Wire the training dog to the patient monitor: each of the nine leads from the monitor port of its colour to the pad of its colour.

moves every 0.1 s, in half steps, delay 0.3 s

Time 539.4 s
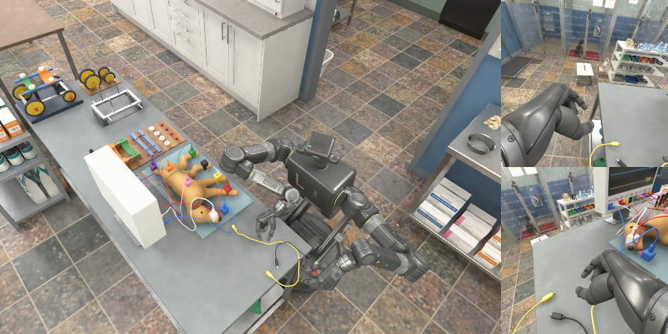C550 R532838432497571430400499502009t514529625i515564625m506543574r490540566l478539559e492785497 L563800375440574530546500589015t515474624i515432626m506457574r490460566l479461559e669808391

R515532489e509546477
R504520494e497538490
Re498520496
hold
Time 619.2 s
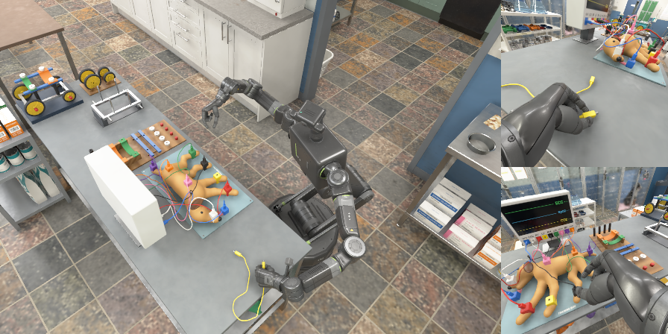C550 R462800568506574433400500491010t514529625i515564625m506543574r490540566l478539559e516810659 L529859410501571571600499500001t516465625i516441625m506456574r490460566l479461559e619824414

L502396504483512511500m500500497r500500497l500500498e496462496
L500386504479514515500
L500380504477516518500t501489496m500500497r500500497l500500498
L500380506475516518500
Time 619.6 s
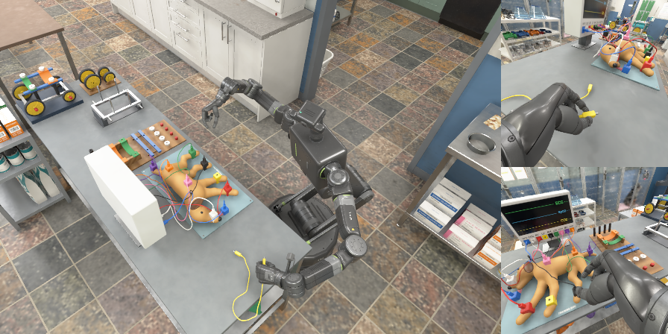C550 R462800568506574434400500491010t514529625i515564625m506543574r490540566l478539559e516810659 L529848409501573568600502497000t515464625i516441625m506456570r490460562l479461556e619821414

L501384510477516516500m500500497r500499497l500499498
L497384518477516516500
L488392535477516516500m500500497l500499498
L480400555475516516500m500499498r499499499e472460506
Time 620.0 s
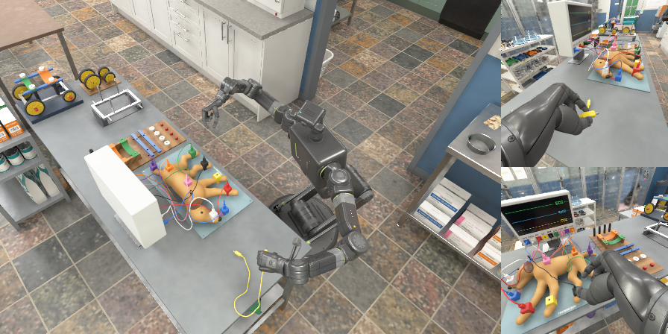C550 R462800568506574433400500491010t514529625i515564625m506543574r490540566l478539559e516810659 L529826410499583556598511486001t515464624i516441625m506456566r491460559l479461554e616814413

L469424576475516516500
L462446593475514518500
L457474603477516518500t502489496r500498499l500499500
L457490605477516518500
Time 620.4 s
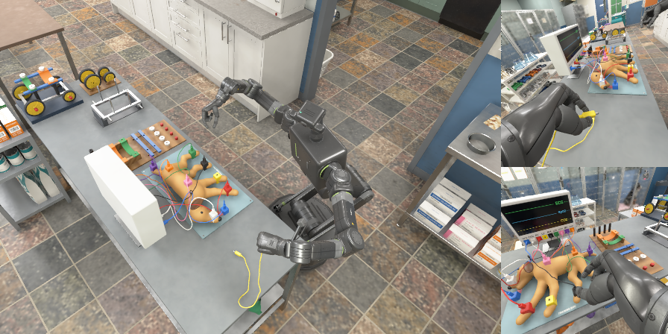C550 R462800568506574433400500491010t514529625i515564625m506543574r490540566l478539559e516810659 L527807414495590544595517474001t515464624i516441625m507456564r491459557l478459552e610807414

L457502607477516518500e474494504
Re502496504 L457506607477516518500
L457508607477516518500
L457508605477516518500t501489497
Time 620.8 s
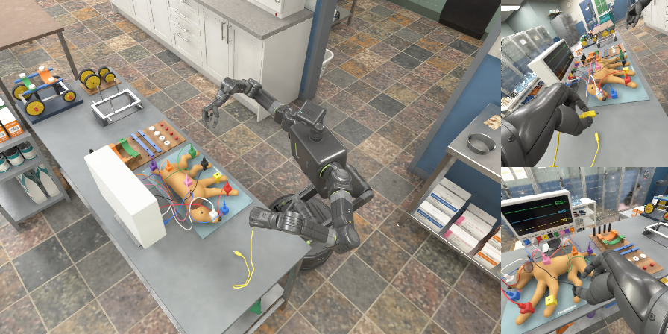C550 R462800568506574433400500491010t514529625i515564625m506543574r490540566l478539559e516809659 L518798434488596526588523459001t516464624i516441625m507455563r490457556l478458551e605804415

L457512607477516518500
L455512607477514516500
L457512605477514516500e441482522
L457510607477516518500e438476528
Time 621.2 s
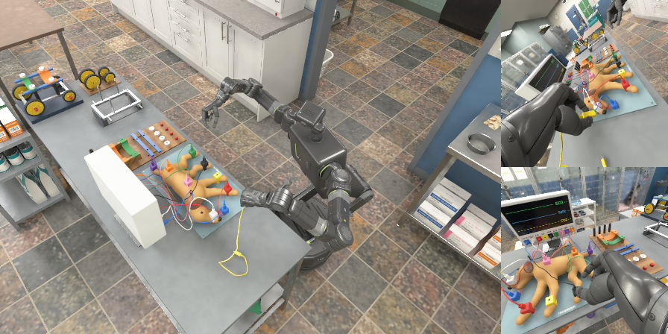C550 R462800568506574433400500491010t514529625i515564625m506543574r490540566l478539559e516809660 L509799452480597514582524448001t516464624i516441625m507455563r490457556l478458551e598803416

L459510607477516518500
L459510607475516518500
L459512603475516518500
L457510603477516518500
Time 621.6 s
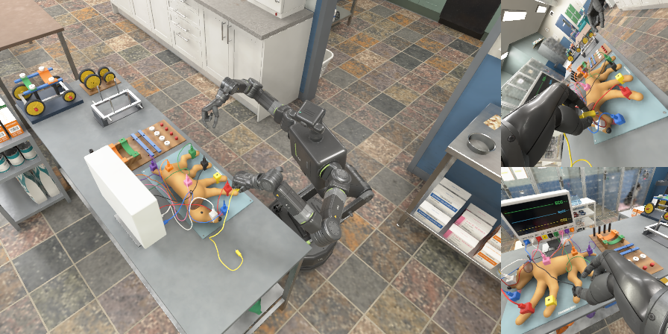C550 R462800568506574433400500491010t514529625i515564625m506543574r490540566l478539559e516809660 L498803475469595499572523434001t516465624i516442625m507455563r490457556l478458551e585799420

L459512603477516518500e431478555
L459514603477516518500e432476563
L460522599477516518500t502486495i502513495e436482564
L460532597477516518500t502484494i502515494
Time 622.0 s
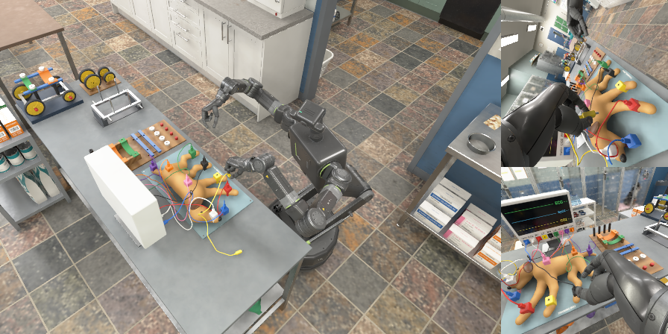C550 R462800568506574433400500491010t514529625i515564625m506543574r490540566l478539559e516809660 L489805496458590487561518423001t516465624i516442625m507455563r490457556l478458551e570795429

L466554588477516518500t502481493i503518493
L471570576477516518500t502479492i504520492
L481588553477516518500t502477491i504522490
L490594533479514515500t503476490i503524489
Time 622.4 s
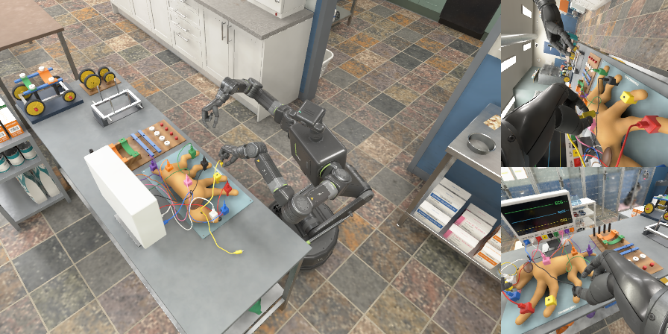C550 R462800568506574433400500491010t514529625i515564625m506543574r490540566l478539559e516809659 L479810516446581478550511414001t516464624i516442625m507455563r490457556l478458551e557792442

L499582514487510511500t503480492i500521490e486536507
L502560504t503487496i500514495m500500499
L504534498t502489497i500512496
L502522498500500500500t502490497i500511496
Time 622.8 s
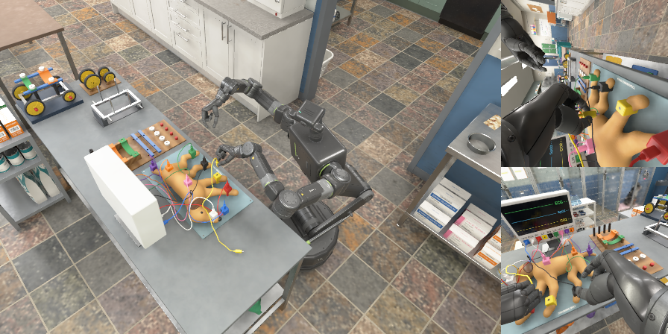C550 R462800568506574433400500491010t514529625i515564625m506543574r490540566l478539559e516809659 L474826528435571472540501409000t516463624i518442625m507455563r490457556l478458551e549798450

hold
hold
hold
hold
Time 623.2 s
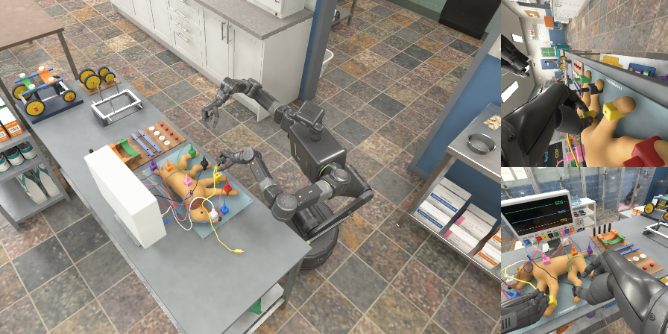C550 R462800568506574433400500491010t514529625i515564625m506543574r490540566l478539559e516809659 L473835529433568472539500408001t517464625i516441625m507455562r490457556l478458551e548803449

hold
L504498498
hold
L504498498
L504496498
Lt499489496m500500501
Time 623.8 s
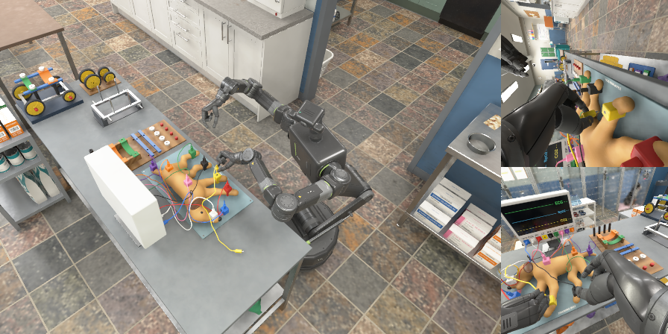C550 R462800568506574433400500491010t514529625i515564625m506543574r490540566l478539559e516809659 L473836529433568472538500408001t518464625i516442625m507455562r490457556l478458551e548803449

hold
L502498500498500500500
L502504498492500497500
L502510498486500495500
L502512498
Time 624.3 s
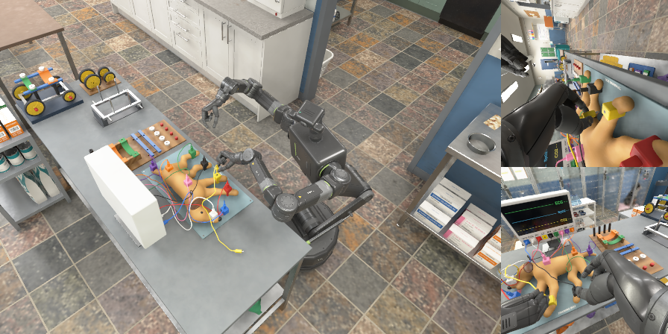C550 R462800568506574433400500491010t514529625i515564625m506543574r490540566l478539559e516809659 L474836529433568472539500408001t517465624i516442625m507455563r490457556l478458551e549803449

L502512498
L502512498
L502510498500500500500
L502508498
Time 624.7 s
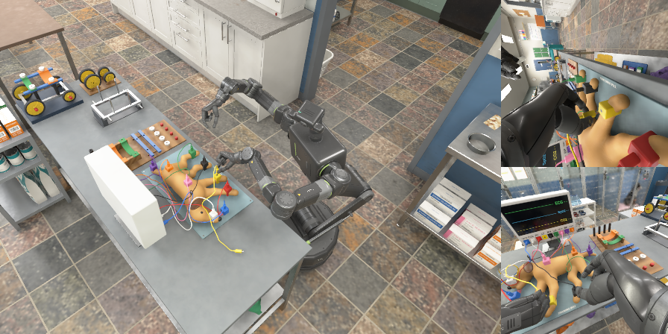C550 R462800568506574433400500491010t514529625i515564625m506543574r490540566l478539559e516809659 L473838528434568467538493408001t517465624i516442625m507455563r490457556l478458551e548801451

L502508498
hold
Lt502487496i502513495
Lt503484495i503516494
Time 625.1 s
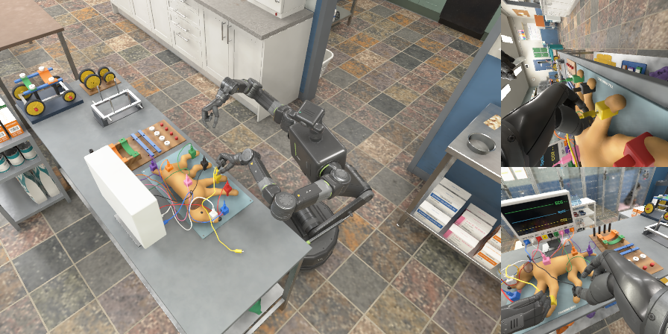C550 R462800568506574433400500491010t514529625i515564625m506543574r490540566l478539559e516809659 L473840528434568467538493408001t516465624i516442625m507455563r490457556l478458551e547803451

Lt503482494i503518493
Lt503480492i504520491
Lt503477491i504523490
Lt503477490i502524489
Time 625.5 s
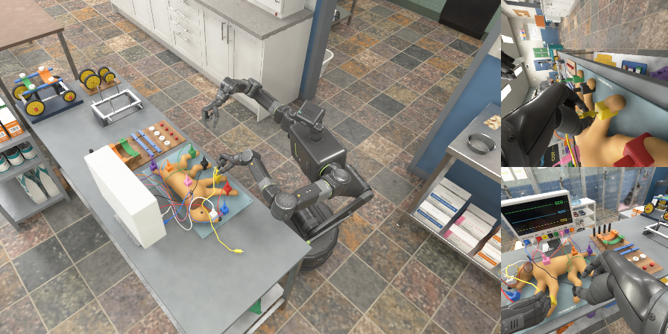C550 R462800568506574433400500491010t514529625i515564625m506543574r490540566l478539559e516809659 L473840528434568467538493408001t516464624i516442625m507455563r490457556l478458551e547803451

Lt506477490i500524488
L504500498t508477491
hold
Lt509476490i504523490
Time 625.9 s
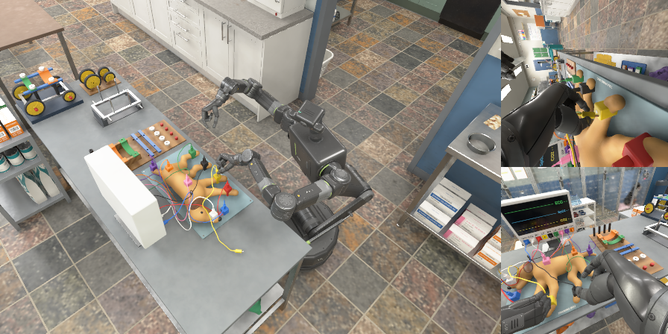C550 R462800568506574433400500491010t514529625i515564625m506543574r490540566l478539559e516809659 L473841528434568467538493408000t512463624i519442625m507455563r490457556l478458551e547803451

hold
hold
hold
Li502524489
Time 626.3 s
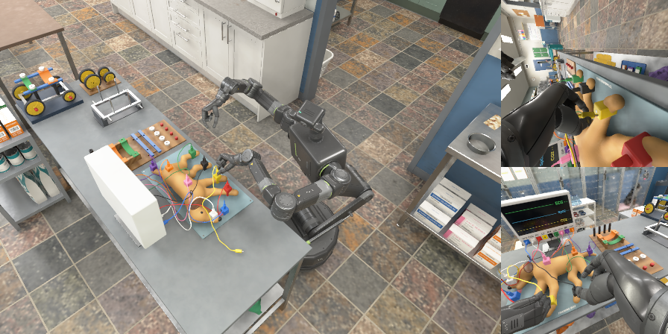C550 R462800568506574433400500491010t514529625i515564625m506543574r490540566l478539559e516809659 L474841528434568467538493408000t514464624i517442625m507455563r490457556l478458551e547803451

L502504498t509475489i503526487
L502506498
L502508498t509474489i505525488
L502512496
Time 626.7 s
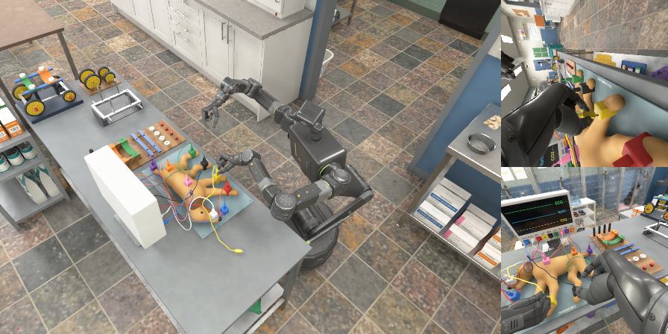C550 R462800568506574433400500491010t514529625i515564625m506543574r490540566l478539559e516809659 L473840528434568467538493408000t514463624i517442625m507455563r490457556l478458551e547803451

L502514494
L502516494
L499518492
L499518490t511474489
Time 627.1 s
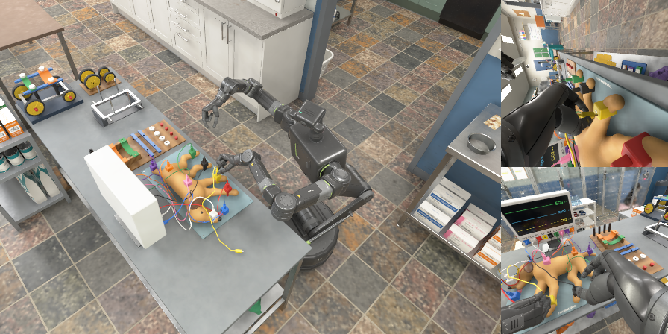C550 R462800568506574433400500491010t514529625i515564625m506543574r490540566l478539559e516809659 L474841528434568467538493408000t513463624i516442625m507455563r490457556l478458551e548804451

L499518490
L497520490t505474489i505526488
L497520492
L498518494
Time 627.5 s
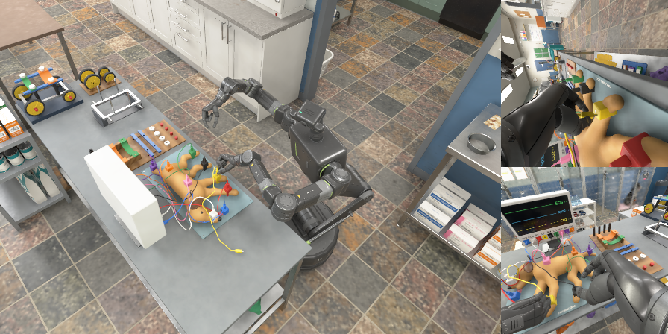C550 R462800568506574433400500491010t514529625i515564625m506543574r490540566l478539559e516809659 L474841528433567468538493408000t513463623i516441625m507455563r490457556l478458551e548804450

L502512496
L506504498t515477490
hold
L504500498t518477490
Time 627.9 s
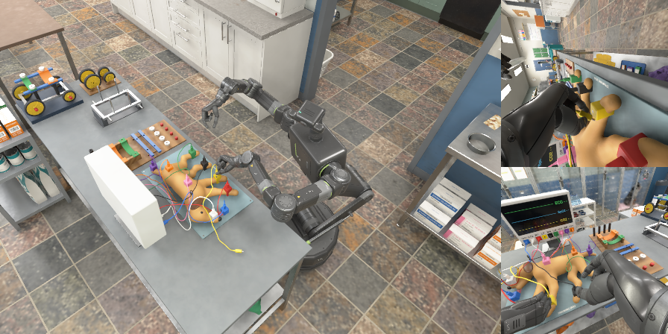C550 R462800568506574433400500491010t514529625i515564625m506543574r490540566l478539559e516809659 L473843527434568467538493408000t504460622i517442625m507455563r490457556l478458551e548805450

L500500498
hold
Lt519476490
hold
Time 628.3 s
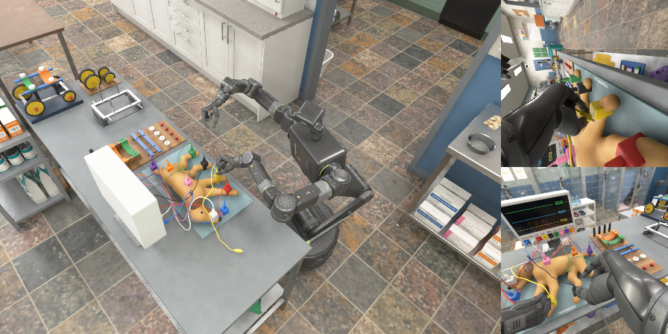C550 R462800568506574433400500491010t514529625i515564625m506543574r490540566l478539559e516809659 L474843527434568467538493408000t504460621i517443625m507455563r490457556l478458551e548805450

hold
L502494498t520477490i503523489
L502486500500500500500t520479491i503521490
L504478500t520480492i502520491
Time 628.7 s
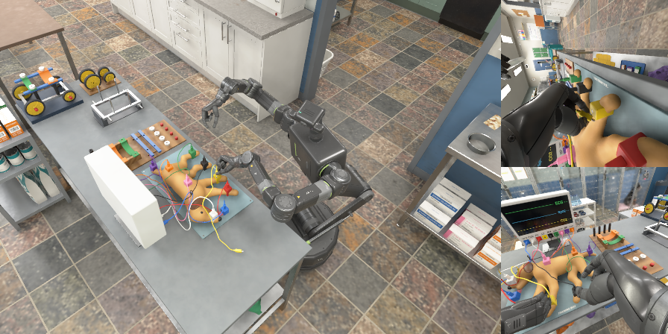C550 R462800568506574433400500491010t514529625i515564625m506543574r490540566l478539559e516809659 L473843527434568467538493408000t505460622i517443625m507455563r490457556l478458551e548805450

L504476500t517480492
L502480500t512480492i502520491
L502484498t503483494i502516494
Lt494491497i502510497m500500499
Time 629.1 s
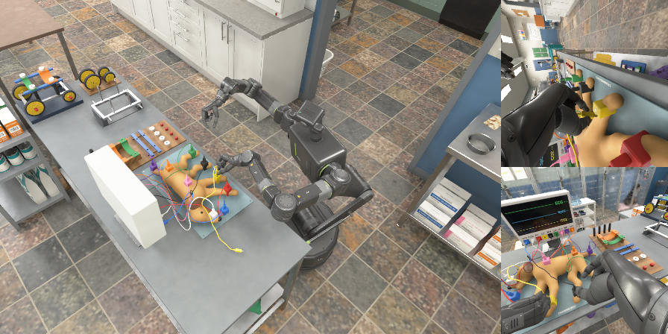C550 R462800568506574433400500491010t514529625i515564625m506543574r490540566l478539559e516809659 L473840527434568467538492408000t516463624i517441625m507455563r490457556l478458551e548804450

Lt491493498i501508497
L502496500
Li501509497
hold
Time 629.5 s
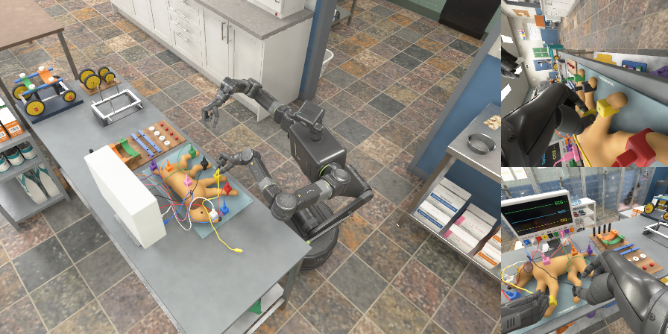C550 R462800568506574433400500491010t514529625i515564625m506543574r490540566l478539559e516809659 L473838527434568467538492408000t521463624i516441625m507455562r490457556l478458551e548802450

hold
hold
L504498504
L504500506500500502500t499492497m500500501
